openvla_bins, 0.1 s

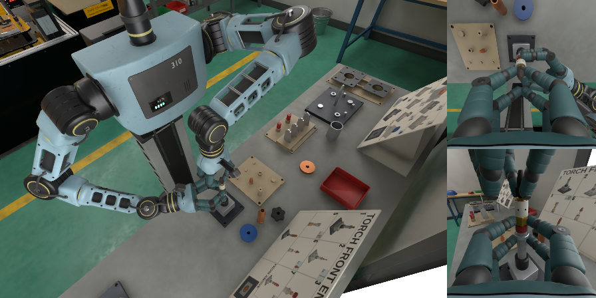R -7 132 710, 98 -21 8, 21 77 -60, 10, tips 19 -13 130, 19 13 131, -19 14 131, -19 -13 131. L -20 81 667, 6 60 80, -73 57 -38, 7, tips 19 10 130, 19 -13 131, -19 -5 128, -19 5 128. Base. Camera 782, -6 -60 -79

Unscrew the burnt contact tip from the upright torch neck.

128 128 128 128 128 128 0 128 128 128 128 128 128 128 128 128 128 128 128 127 131 126 125 102 93 0 128 128 128 128 128 128 128 128 128 128 128 128 128 128 128
